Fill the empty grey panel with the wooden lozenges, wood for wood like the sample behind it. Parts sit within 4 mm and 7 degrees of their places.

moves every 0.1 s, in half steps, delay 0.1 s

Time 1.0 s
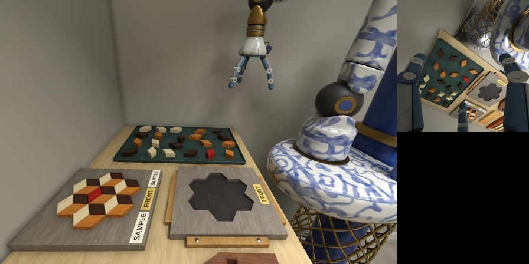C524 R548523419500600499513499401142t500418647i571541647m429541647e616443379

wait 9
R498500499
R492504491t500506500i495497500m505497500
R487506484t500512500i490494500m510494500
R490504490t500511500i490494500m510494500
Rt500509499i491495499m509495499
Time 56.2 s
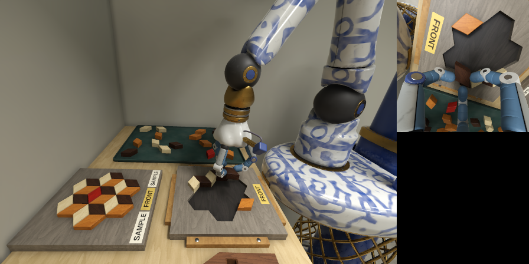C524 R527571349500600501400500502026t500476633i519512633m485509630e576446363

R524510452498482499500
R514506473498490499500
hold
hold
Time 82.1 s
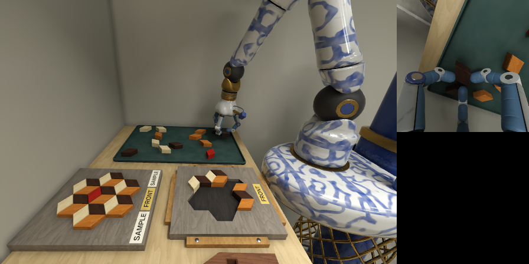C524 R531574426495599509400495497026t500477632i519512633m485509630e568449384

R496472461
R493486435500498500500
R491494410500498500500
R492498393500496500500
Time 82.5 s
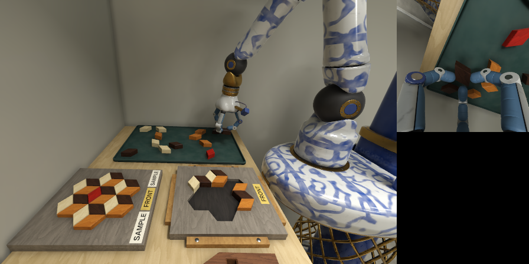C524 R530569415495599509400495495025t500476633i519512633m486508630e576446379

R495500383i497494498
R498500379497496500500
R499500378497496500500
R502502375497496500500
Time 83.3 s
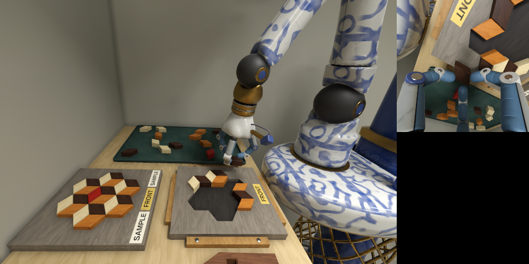C524 R530570364494599510401495490026t500476633i519512633m486508630e583444368

R506510448
R503506471
hold
R501500498497498500500
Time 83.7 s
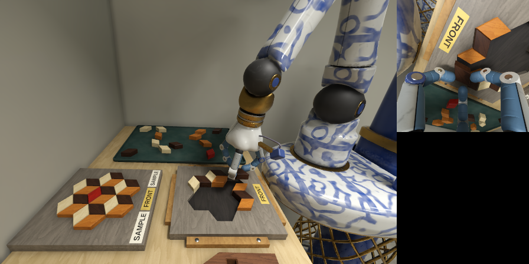C524 R532572354494599509401495489026t500476633i519512633m486508630e581445364

hold
hold
R498504499500504497500
R498510499502508494500
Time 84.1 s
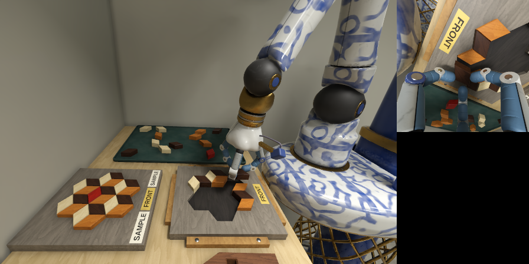C524 R532572354494599508401495489026t500476633i519512633m486508630e581444364

R500514500503506497500
R500514500
R500512500
R498512499
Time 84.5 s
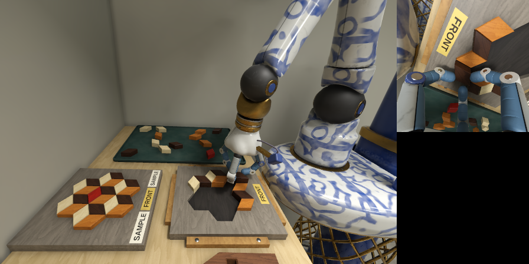C524 R532576354496599510400497492026t500476633i519512633m486508630e577446362

R500512500
R503510503
R503506503
hold
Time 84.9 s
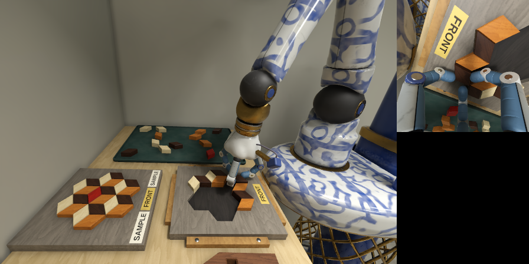C524 R532578354496599510400497492026t500477633i519512633m486508630e575446361

hold
Ri498495498
Rt500501499i499498499
Rt500499500i501500500
Rt500498500i501501500m499501500
Rt500497500i502501500m498501500
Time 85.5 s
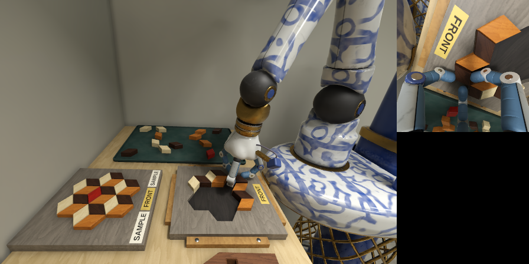C524 R532578354496599510400497492026t500477632i520512633m486508630e575446361

Rt500497500i503502500m497502500
Rt500495500i505503500m492504501
Rm492505502
Ri503501500m493504502
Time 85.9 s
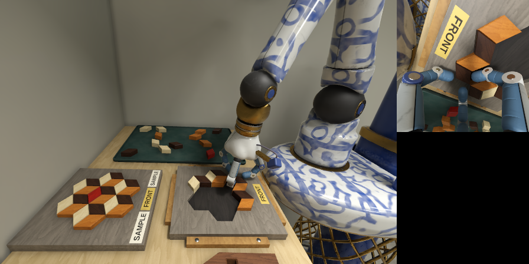C524 R532578354496599510400497492033t500473633i523514633m483510630e575446361

hold
R500498500i501500499m497501501
R500486500t500501500
R497474503t500501500
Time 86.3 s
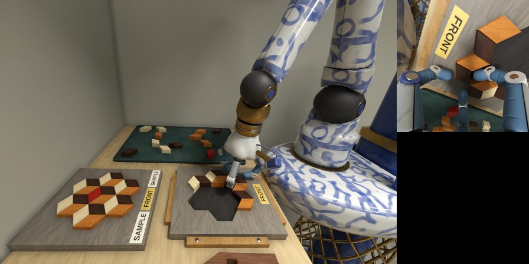C524 R532578354496599510400497492042t500470633i525515633m476514632e575446361

R487468515501494498500
R471468533500488497500m500501500
R452478556498482496500
R437490577498474496500
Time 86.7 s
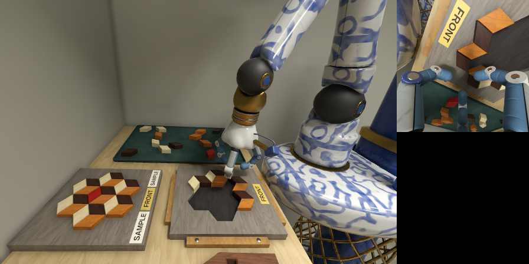C524 R527571359497600509401498486043t500471633i526515632m475514632e578445365

R426498594500468497500e451514509
R419500602500466497500
R418500603500464497500
R417502602498464499500
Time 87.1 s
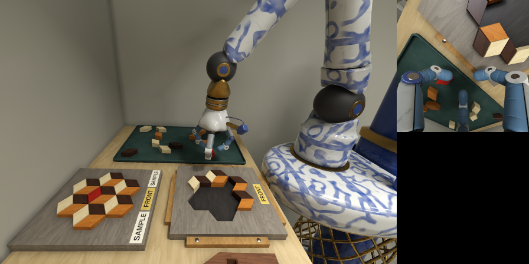C524 R513570376498600506406501466043t500471633i526515632m475515632e569448368

R417502602498466499500
R417500602500464497500
R415500604497464497500
R417502602498464499500
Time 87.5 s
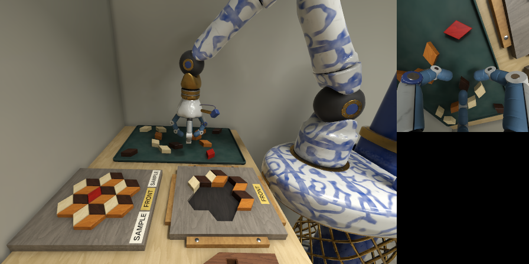C524 R495570399500600504419502442043t500471633i526515632m475515632e554455377

R417508602498464499500
R418512601497466500500
R425518591497470500500
R437520577499472502500
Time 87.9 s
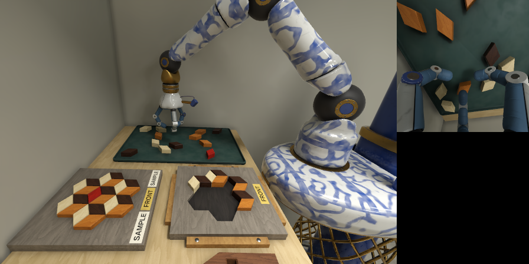C524 R477571421501600501437501423043t500471633i526515632m475515632e541468392

R453518554499480502500
R472514531502488501500
R486508514
hold
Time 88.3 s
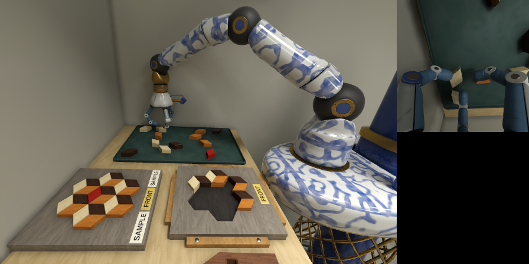C524 R466575434501600500450501413043t500471633i526515632m475515632e533482401

hold
hold
R500512497499500502500
R498524496499498502500
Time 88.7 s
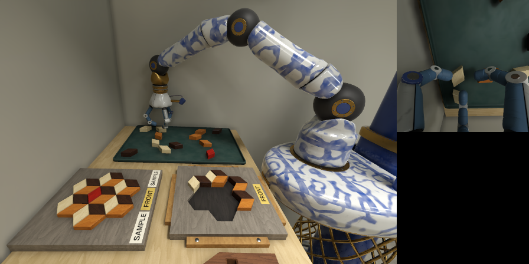C524 R466575434501600500450501413043t500471633i526515632m475515632e533482401

R500526497
R498520499
R500510500
hold
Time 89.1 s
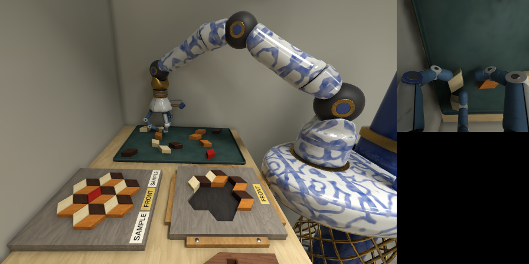C524 R465580434500600500451500413043t500471633i526515632m475515632e532484402

hold
R500500500
Rt500503500i498499500m502498500
Rt500506500i496497500m504497500
hold
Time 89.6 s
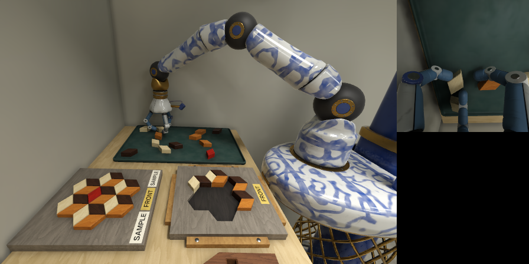C524 R465581434500600500451500413041t500472633i525515632m476514632e532484402

Rt500504500i496498500m504498500
Rt500503500i496498500m504498500
Rt500498500i496498500m500500501
Rt500499499i499499499m502498499
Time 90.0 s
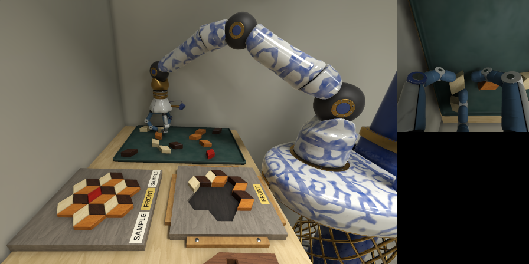C524 R465581434500600500451500413031t500477633i520512632m480512633e532484402

Rt500501498i497498498m504497497
R500496500
R500482500t500504499i497498499m504497498
R501468498
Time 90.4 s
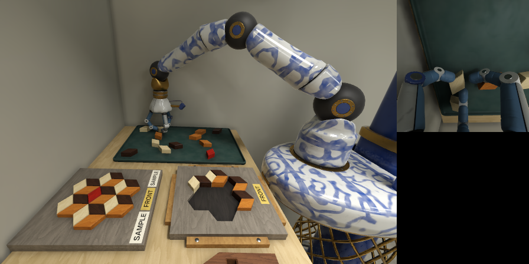C524 R465580434500600500451500413028t500476632i517510631m481512632e532484402

R503458497
R505454491498504499500m504496498
R514464473498510499500m504495498
R526476452498516496500
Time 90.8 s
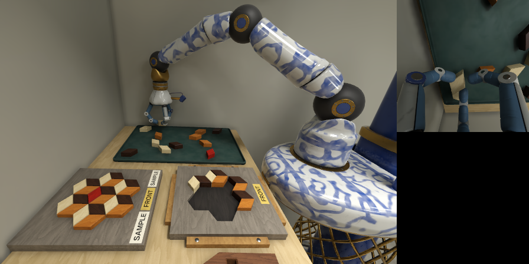C524 R466571432500600499449500414027t500477632i516509630m481513632e534480401

R544488425497524495500
R554496405498532493500
R559498396498536493500
R560500392498536490500
